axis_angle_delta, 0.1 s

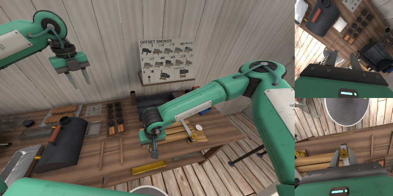R 353 11 173, 0 0 -100, -32 95 0, 28. L 477 338 437, 0 0 -100, 76 -65 -1, 42. Base. Head 6 41. Camera 138 10 676, 75 8 -66, 10 -99 0

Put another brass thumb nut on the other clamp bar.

right position: -0.1 0.0 -0.8; rotation: -0.39 0.92 0.05 0.4; gripper: 0.0
left position: 0.1 0.1 -0.1; rotation: 0.55 0.83 0.06 0.1
base: 0.0 0.0 0.0
head: -0.1 0.0
